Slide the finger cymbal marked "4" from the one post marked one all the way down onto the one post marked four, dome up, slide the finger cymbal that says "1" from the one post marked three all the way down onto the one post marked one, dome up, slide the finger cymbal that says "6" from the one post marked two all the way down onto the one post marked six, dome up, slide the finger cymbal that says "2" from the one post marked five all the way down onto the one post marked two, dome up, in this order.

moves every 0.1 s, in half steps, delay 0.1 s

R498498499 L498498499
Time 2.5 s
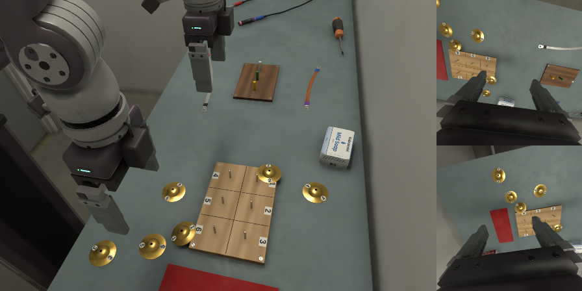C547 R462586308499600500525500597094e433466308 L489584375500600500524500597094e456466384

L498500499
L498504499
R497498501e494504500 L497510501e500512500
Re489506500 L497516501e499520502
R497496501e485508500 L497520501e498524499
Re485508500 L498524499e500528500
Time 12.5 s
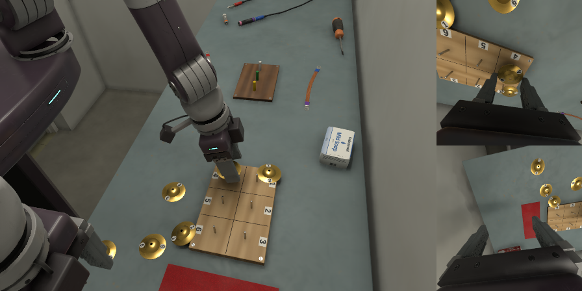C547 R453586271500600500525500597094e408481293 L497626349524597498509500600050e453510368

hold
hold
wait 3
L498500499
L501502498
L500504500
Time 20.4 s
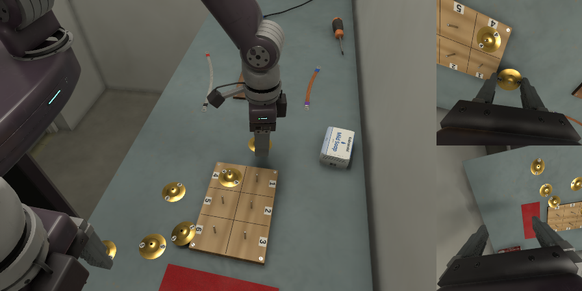C547 R453586271500600500525500597094e408481293 L511624367500600499508501600050e466516380

L497548507
L497536501
L498524499
L497516501
L497510501
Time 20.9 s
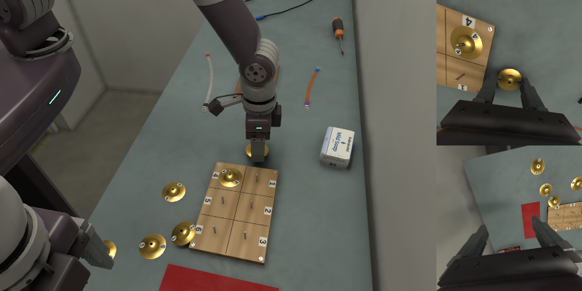C547 R453586271500600500525500597094e408481293 L511634368500600500511500599050e469523380

L499506502
hold
hold
hold
hold
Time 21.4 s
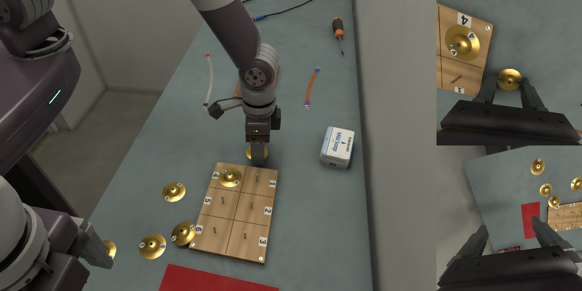C547 R453586271500600500525500597094e408481293 L511636368500600500511500599050e469524380

L498498499500500500510
L498498499500500500505
hold
hold
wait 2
L497484501
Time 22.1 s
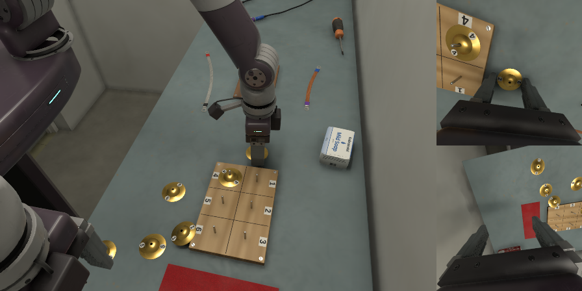C547 R453586271500600500525500597094e408481293 L511636368500600500511500599055e469524380

L497468501
L499456502
L496454499499500497504
L488454487499502491500
L478458470498504484500
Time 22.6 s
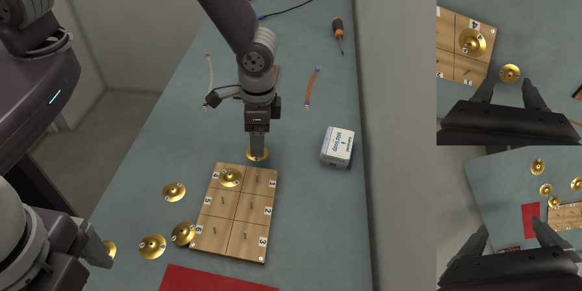C547 R453586271500600500525500597094e408481293 L510626367503600499511500599059e465515380

L462466449498506478500
L448472430497506475500
L438478422496506477500
L435484419497506481500
L432492417498506488500
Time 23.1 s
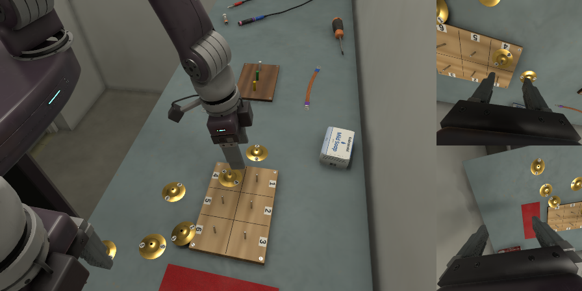C547 R453586271500600500525500597094e408481293 L497619350523597496516500599059e452504369

L429496418498506495500
L428500420498506499500
L428504420499506502500
L429510423499506502500
L436514428499506502500
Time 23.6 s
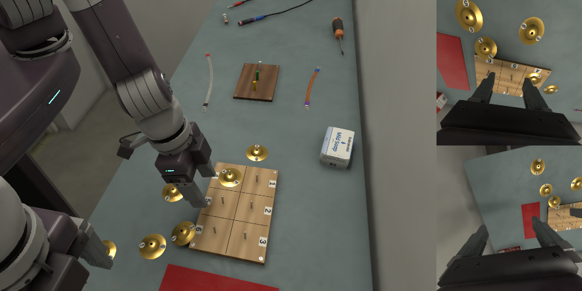C547 R453586271500600500525500597094e408481293 L479620328525597495522500598059e439505357

L446524440499506502500
L460532459
L478534480
L493532495
L499526502498502499500
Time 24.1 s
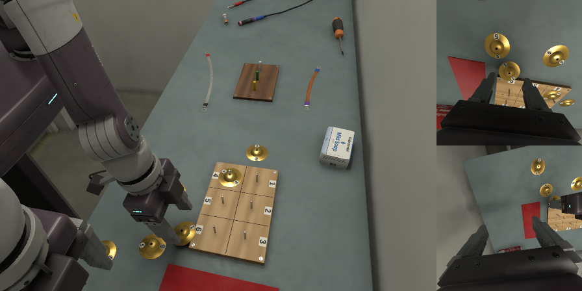C547 R453586271500600500525500597094e408481293 L471627318524597494524500597059e435512350

L499518504
L499508502
hold
hold
hold
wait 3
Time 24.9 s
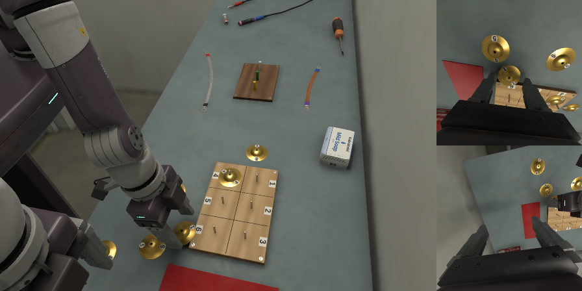C547 R453586271500600500525500597094e408481293 L471630318525597493525500597059e435514350

L499506502
L499514502499500502500
L497516501
L497512501
L499508502
L499504502
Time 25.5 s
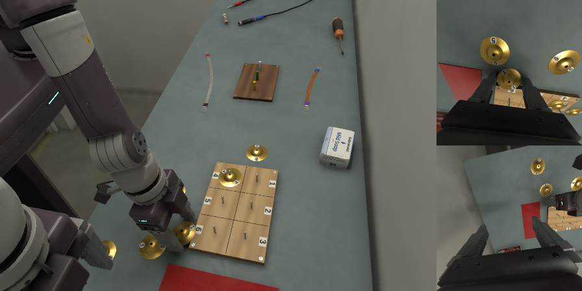C547 R453586271500600500525500597094e408481293 L471633318524597493525501597059e436517349

L499502502
L499502502
hold
hold
L497498501500500500495
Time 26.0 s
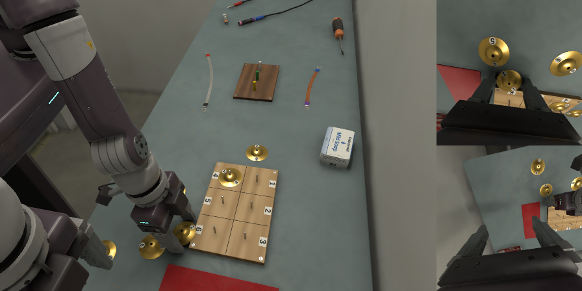C547 R453586271500600500525500597094e408481293 L471634318524597493525501597059e437518349

hold
L499498502500500500495
hold
L499498502500500500495
hold
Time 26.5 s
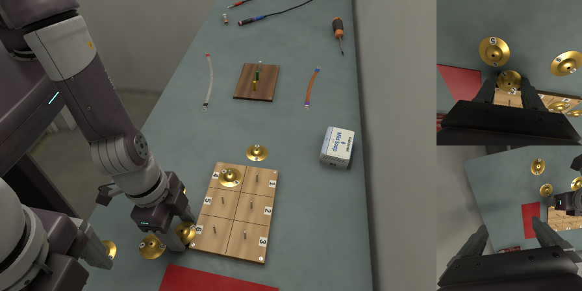C547 R453586271500600500525500597094e408481293 L471634318524597493525501597051e437518348

hold
L499498502500500500504
hold
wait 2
L497484503
L497468503
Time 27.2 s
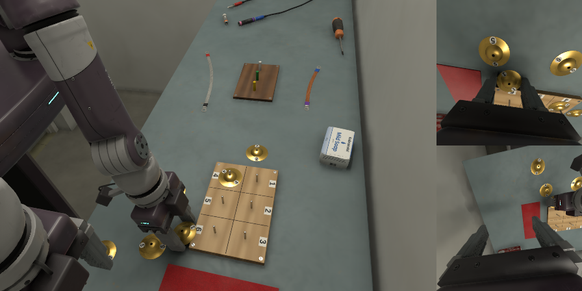C547 R453586271500600500525500597094e408481293 L471634318524597494525500597051e436517349

L499454502
L500452504
L513452511501506503500
L525458523502512507500
L551470539505514510500
